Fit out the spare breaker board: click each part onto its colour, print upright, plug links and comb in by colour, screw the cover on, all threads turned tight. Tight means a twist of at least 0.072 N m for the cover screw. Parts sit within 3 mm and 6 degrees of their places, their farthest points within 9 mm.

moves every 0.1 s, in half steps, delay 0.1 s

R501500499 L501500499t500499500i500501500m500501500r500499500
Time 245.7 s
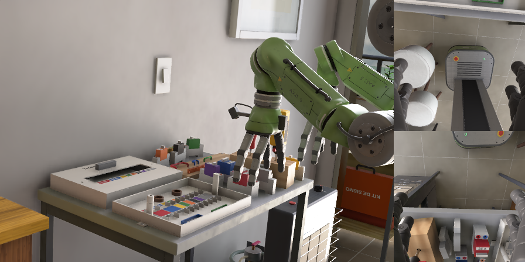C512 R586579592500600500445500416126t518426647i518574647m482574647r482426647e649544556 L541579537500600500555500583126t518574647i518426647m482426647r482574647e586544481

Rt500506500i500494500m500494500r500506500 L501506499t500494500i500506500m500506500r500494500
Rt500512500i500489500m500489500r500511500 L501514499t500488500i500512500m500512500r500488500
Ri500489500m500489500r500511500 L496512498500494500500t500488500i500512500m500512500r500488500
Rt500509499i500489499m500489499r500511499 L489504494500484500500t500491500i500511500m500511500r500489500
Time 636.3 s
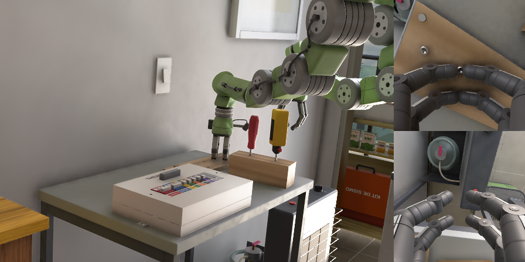C512 R590585715500600500590500456014t519485646i518515647m482515647r482484647e624545650 L528613681500600500488500401004t518511630i518491630m482493630r482506630e554540609

L502494496
L502488496
L500484497i500503499
L500480497
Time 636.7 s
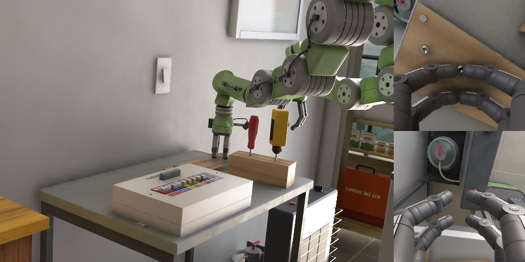C512 R590585715500600500590500456014t519485646i518515647m482515647r482484647e624545650 L528611681500600500488500401003t518511630i518492630m482493630r482506630e555540609

L500480497
L500482497e498488504
Re499500501 L500488497e498486504
L500492497
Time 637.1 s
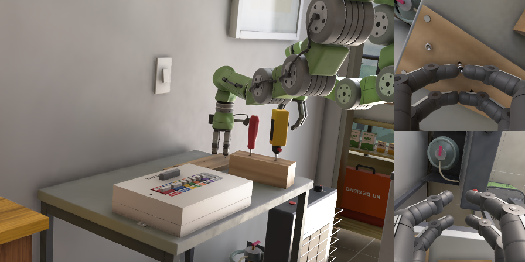C512 R590585715500600500590500456014t519485646i518515647m482515647r482484647e624545650 L528608681500600500488500401003t518511630i518492630m482493630r482506630e555538609

hold
hold
L499482493
L497468484
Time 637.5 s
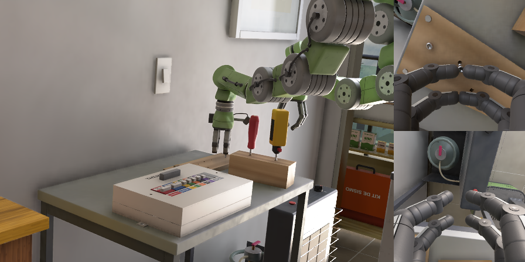C512 R590585716500600500590500456014t519485646i518515647m482515647r482484647e624545650 L528607681500600500488500401003t518511630i518492630m482493630r482506630e555538608

L488460460500498500500
L480462435500496500500
L469468415500494500500
L466476402497492500500
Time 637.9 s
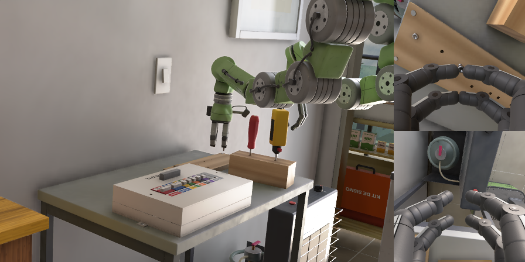C512 R590585715500600500590500456014t519485646i518515647m482515647r482484647e624545650 L523599669500600501491501400003t518511630i518492630m482493630r482506630e555542598

L463482396497492500500
L462484394499494499500
L464484393499494499500
L464484393497492500500
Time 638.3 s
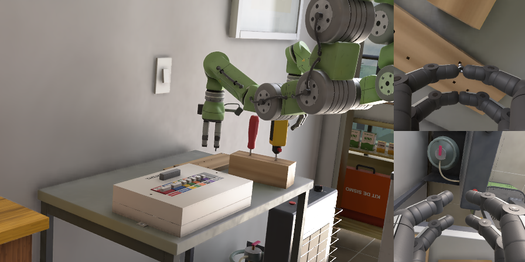C512 R590585715500600500590500456014t519485646i518515647m482515647r482484647e624545650 L516595647500600501496501400003t518511630i518492630m482493630r482506630e556547582

L461484393497492500500
L461484393497492500500
L464484393497492500500
L464486393497492500500
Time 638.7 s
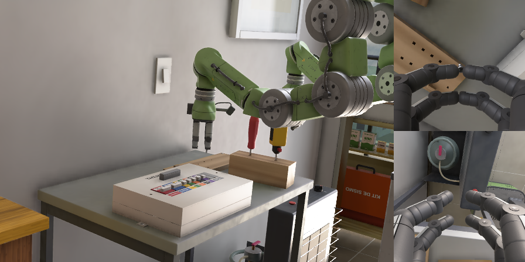C512 R590585715500600500590500456014t519485646i518515647m482515647r482484647e624545650 L508592625500600501502501400003t518511630i518492630m482493630r482506630e558548569

L461488393497492500500
L461492393497490500500
L462494392499488499500
L462494392497488500500
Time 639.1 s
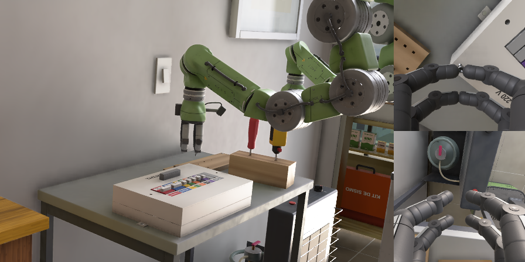C512 R590585715500600500590500456014t519485646i518515647m482515647r482484647e624545650 L501590606501600501508501400003t518511630i518492630m482493630r482506630e559547562

L462496392499486501500
L464500393499486501500
L464500393497486500500
L461500393497484500500
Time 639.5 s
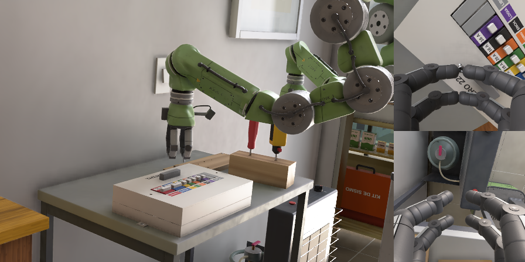C512 R590585715500600500590500456014t519485646i518515647m482515647r482484647e624545650 L492589581501600501519501402003t518511630i518492630m482493630r482506630e561547554

L462500392499484501500
L464500393499484501500
L464500393499484501500
L463500396497486500500
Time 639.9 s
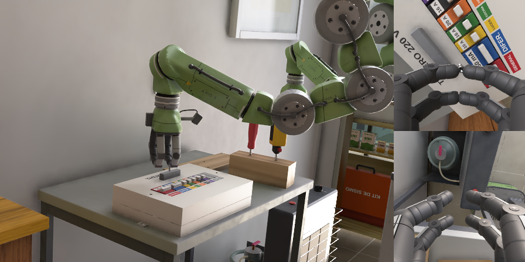C512 R590585715500600500590500456014t519485646i518515647m482515647r482484647e624545650 L483589558500600501531501405003t518511630i518492630m482493630r482506630e557546549

L466500405497486500500
L471502416499488501500
L481506439499492501500
L489508464499496501500
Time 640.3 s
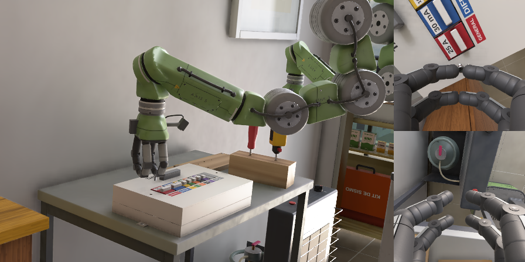C512 R589585715500600500590500456014t519485646i518515647m482515647r482484647e624545650 L477590541501600501538501408003t518511630i518492630m482493630r482506630e551546545

L497504484499498501500
R503500500 L500500494
hold
hold
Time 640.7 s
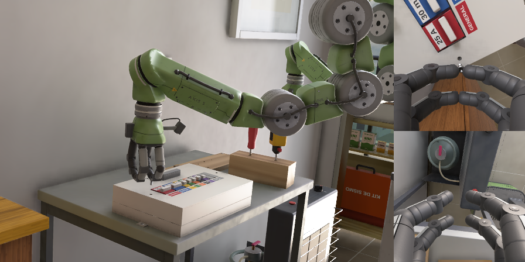C512 R590585715500600500590500456014t519485646i518515647m482515647r482484647e624545650 L476591538500600500539500408003t518511630i518492630m482493630r482506630e551546545

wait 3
L503500500
L504500502
hold
hold
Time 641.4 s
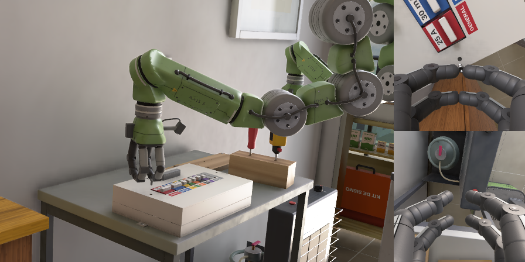C512 R590585715500600500590500456014t519485646i518515647m482515647r482484647e624545650 L476591539500600500539500408003t518511630i518492630m482493630r482506630e551546545

hold
L501506499
L503514500
L503518500
L501516499
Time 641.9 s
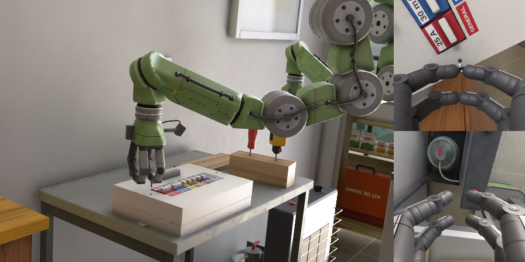C512 R590585715500600500590500456014t519485646i518515647m482515647r482484647e624545650 L477593539500600500539500408003t518511630i518492630m482493630r482506630e551548545

L501512499
L501508499
L503508500
hold
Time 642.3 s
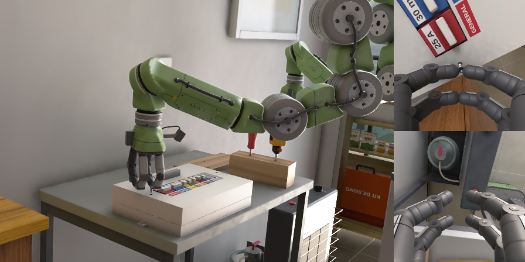C512 R590585715500600500590500456014t519485646i518515647m482515647r482484647e624545650 L477596539500600500539500408003t518511630i518492630m482493630r482506630e552549545

L500502500
L500504500
L501502499
hold
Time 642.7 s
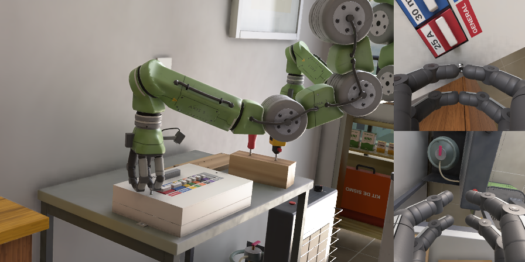C512 R590585715500600500590500456014t519485646i518515647m482515647r482484647e624545650 L476597539500600500539500408003t518511630i518492630m482493630r482506630e552549545

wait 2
L501500499
L501502499
L501502499
L501502499
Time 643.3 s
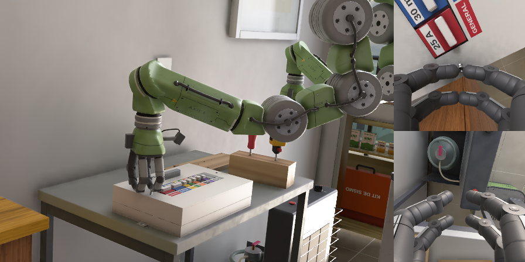C512 R590585715500600500590500456014t519485646i518515647m482515647r482484647e624545650 L476597539500600500539500408003t518511630i518492630m482493630r482506630e552550545

L501504499
L501504499
Lt500497498i500502499
L501502499t500498499i500504498m500502499
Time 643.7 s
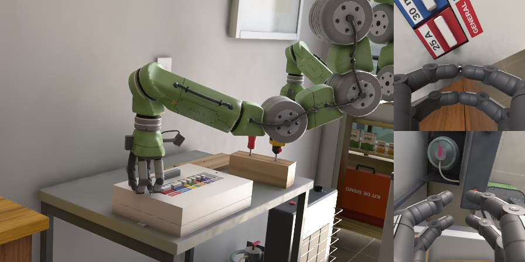C512 R590585715500600500590500456014t519485646i518515647m482515647r482484647e624545650 L476598539500600500539500408003t518510630i518491631m482493630r482506630e552550545

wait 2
Li500503499
Lt500499500i500501500m500501500r500499500
Lt500501500i500499500m500499500r500501500
Lt500502500i500498500m500498500r500502500
Lt500503500i500497500m500498500r500502500
Lt500503500i500497500m500497500r500503500
Lt500506500i500494500m500492500r500508500
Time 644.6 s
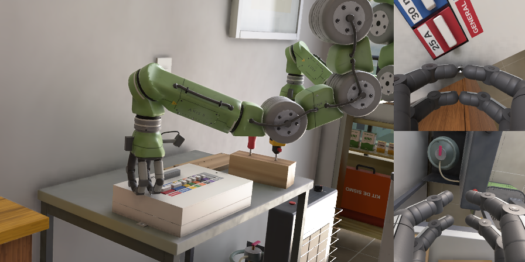C512 R590585715500600500590500456014t519485646i518515647m482515647r482484647e624545650 L476598539500600500539500408007t518512630i518489631m482491630r482508630e552550545

Li500493500m500491501r500509501
Li500495500
Li500497500
Lr500502500
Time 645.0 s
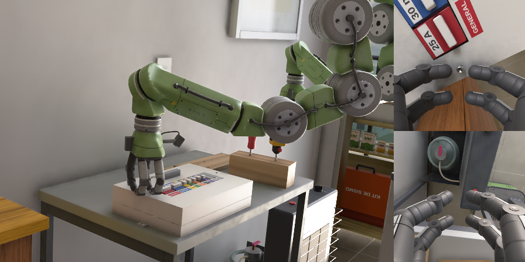C512 R590585715500600500590500456014t519485646i518515647m482515647r482484647e624545650 L476598539500600500539500408019t518517630i518483631m482483631r482516630e552550545

hold
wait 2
L501482501
L500468506500506500500
L498472528500524500500
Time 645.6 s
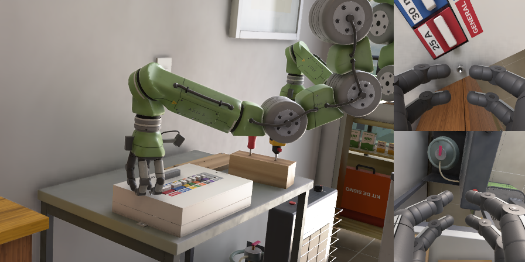C512 R590585715500600500590500456014t519485646i518515647m482515647r482484647e624545650 L476596539500600500539500408020t518518630i518482631m482482631r482518630e551549545

L496484552500544500500
L493494570499558501500
L491498577500564503500
L492502582501568501500
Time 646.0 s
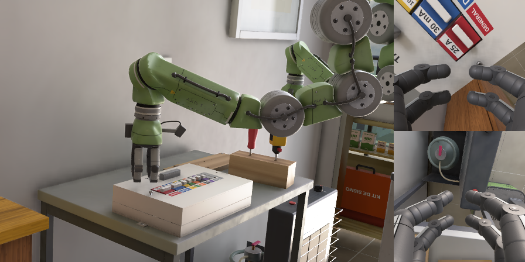C512 R590585715500600500590500456014t519485646i518515647m482515647r482484647e624545650 L475593551499600499506499400020t518518630i518482631m482482631r482518630e550547549

L492504585501570501500
L491504586501570501500
L491504586501572501500
L491504586503572500500
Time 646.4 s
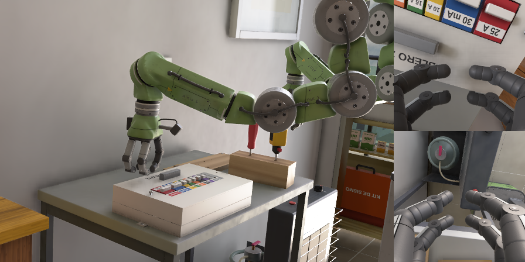C512 R590585715500600500590500456014t519485646i518515647m482515647r482484647e624545650 L472594569499600500455499411020t518518630i518482631m482482631r482518630e547545554

L491504586504570502500
L491504586503570503500e480486531
L491504586503572503500e477482534
L492504585503572500500
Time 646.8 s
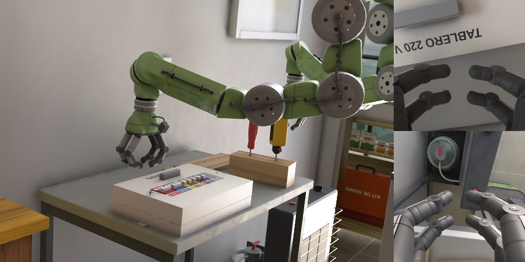C512 R590585715500600500590500456014t519485646i518515647m482515647r482484647e624545650 L470595588499600502416500446020t518518630i518482631m482482631r482518630e542542561

L492504585503570500500
L490504584504570502500
L490504584503572503500
L492504585501572501500
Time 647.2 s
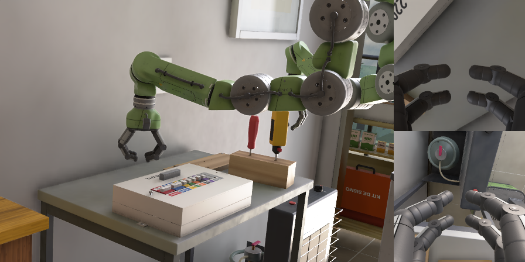C512 R590585715500600500590500456014t519485646i518515647m482515647r482484647e624545650 L468597607500600503400500496020t518518630i518482631m482482631r482518630e535538570

L495504582503570500500
L501502579503570500500
L510502577503570500500
L520504573503572500500
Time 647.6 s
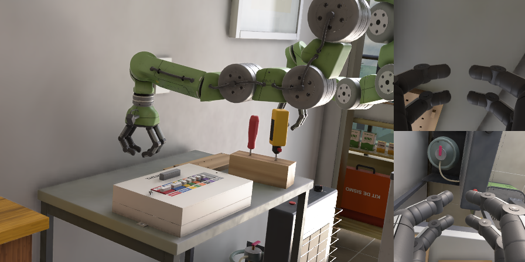C512 R590585715500600500590500456014t519485646i518515647m482515647r482484647e624545650 L467598625503600503412501548020t518518630i518482631m482482631r482518630e529533581

L529504568501572501500
L537502563501572501500e506496537
L548502559501570501500
L558504556501570501500e521508530
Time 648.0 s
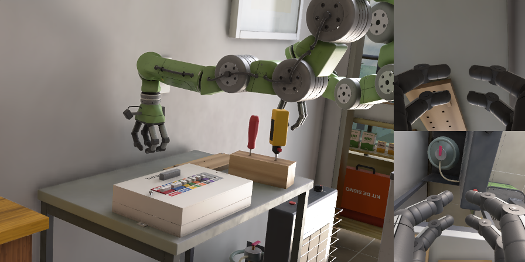C512 R590585715500600500590500456014t519485646i518515647m482515647r482484647e624545650 L474599640504600502449501586020t518518630i518482631m482482631r482518630e531531589

L564500553501572501500e527506527
L571502549500572500500e533504525
L575502548500570500500
L577504547501570501500
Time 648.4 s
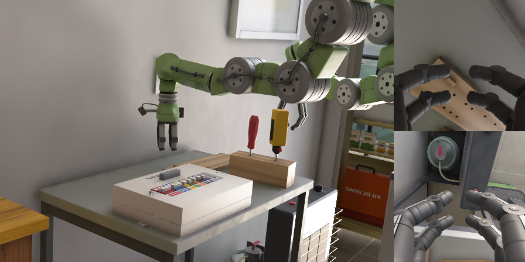C512 R590585715500600500590500456014t519485646i518515647m482515647r482484647e624545650 L488600652503600499500501600020t518518630i518482631m482482631r482518630e538532594

L577504547501572501500
Re499498501 L577502547501572501500e533508525
L575502548501572499500e533506525
L575502548501570499500
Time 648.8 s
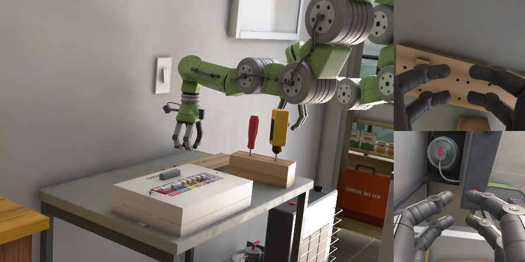C512 R590585716500600500590500456014t519485646i518515647m482515647r482484647e624545650 L504601662502600498551501586020t518518630i518482631m482482631r482518630e546533599

L574502547501570501500
L575504545501572501500
L577502547503572500500
L575502545503570500500
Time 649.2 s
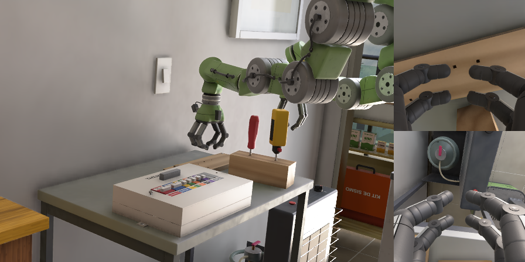C512 R590585716500600500590500456014t519485646i518515647m482515647r482484647e624545650 L520602673500600498587501548020t518518630i518482631m482482631r482518630e553531605

L571506544503566500500
L564510539501562499500
L558514534501554499500
L538518522501536499500
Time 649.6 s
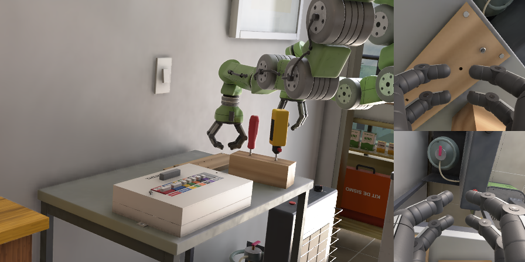C512 R590585715500600500590500456014t519485646i518515647m482515647r482484647e624545650 L535604683500600499600500502020t518518630i518482631m482482631r482518630e558529611

L521520511501520499500
L508514503
L501506499503502500500
hold
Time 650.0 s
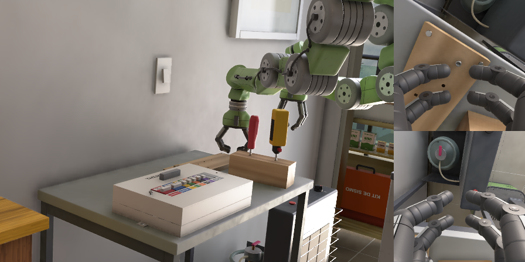C512 R590585716500600500590500456014t519485646i518515647m482515647r482484647e624545650 L539608686500600499599500489020t518518630i518482631m482482631r482518630e559529613

hold
L502498496500500500500
hold
hold
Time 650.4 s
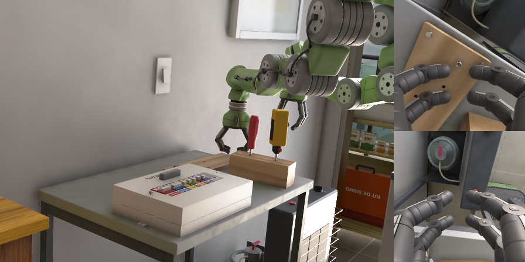C512 R590585716500600500590500456014t519485646i518515647m482515647r482484647e624545650 L539608686500600500599500488020t518518630i518482631m482482631r482518630e559529613

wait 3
L500498494
hold
L499496496
hold
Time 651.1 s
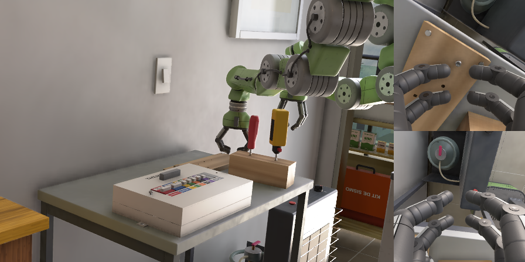C512 R590585715500600500590500456014t519485646i518515647m482515647r482484647e624545650 L539608685500600500599500488020t518518630i518482631m482482631r482518630e559530612

hold
L499506496
L499512496e497510503
L499518496
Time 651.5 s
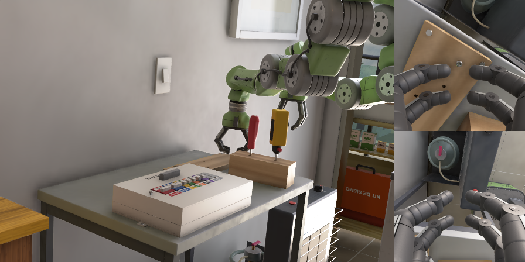C512 R590585716500600500590500456014t519485646i518515647m482515647r482484647e624545650 L538609685500600500599500488020t518518630i518482631m482482631r482518630e559530612

L500520497
L500516497
L500512497
L500506497
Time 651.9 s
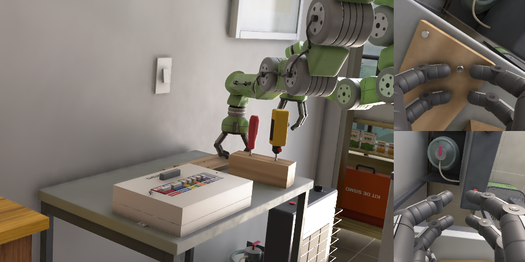C512 R590585716500600500590500456014t519485646i518515647m482515647r482484647e624545650 L538613685500600500599500488020t518518630i518482631m482482631r482518630e559532613

hold
L502502496
hold
Re499498501 Le499508501
hold
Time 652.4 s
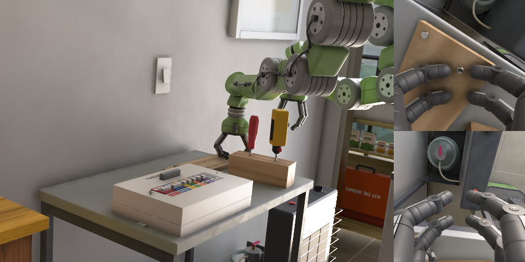C512 R590585715500600500590500456014t519485646i518515647m482515647r482484647e624545650 L538613685500600500599500488020t518518630i518482630m482482630r482518630e559533613

hold
Lt500497500i500502500m500502500r500498500
Lt500495500i500505500m500505500r500496500
hold
Lt500496500i500505500m500505500r500496500
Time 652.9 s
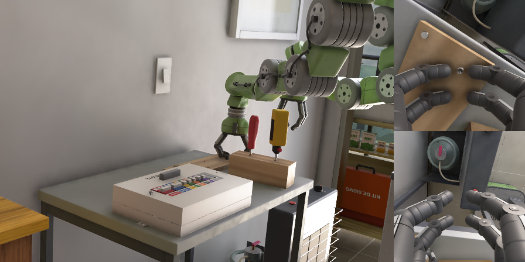C512 R590585715500600500590500456014t519485646i518515647m482515647r482484647e624545650 L538613685500600500599500488014t518514630i518485630m482485630r482516630e559533613

Lt500497501i500504501m500504501r500496501
Li500504501m500504501r500496501
Lt500497500i500505500m500505500r500496500
Lt500497500i500505500m500505500r500495500
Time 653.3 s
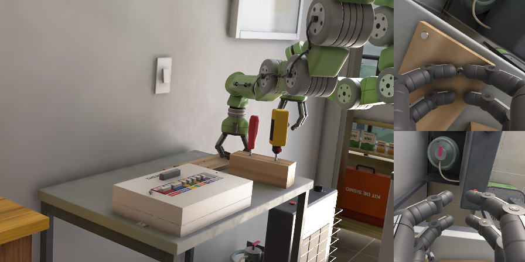C512 R590585715500600500590500456014t519485646i518515647m482515647r482484647e624545650 L538613686500600500599500488006t518511631i518489631m482489631r482511631e559533613

Lt500501500i500501500m500505500r500495500
Lm500504500r500495500
Lt500499499i500502499m500501499r500499499
Lt500497499i500504498m500502498r500498498
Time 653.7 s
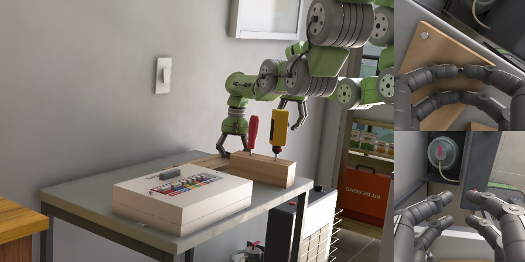C512 R590585715500600500590500456014t519485646i518515647m482515647r482484647e624545650 L538613686500600500599500488004t518511630i518491630m482494630r482507630e559533613

hold
Lm500503498
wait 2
L500496494
L500490494
L500484497
L500480497r500498499
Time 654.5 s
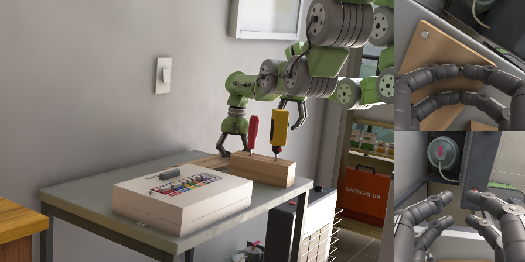C512 R590585716500600500590500456014t519485646i518515647m482515647r482484647e624545650 L538612685500600500599500488003t518510631i518491630m482494630r482507630e559533612

L502480496
L502482496
L500488497
L500492497
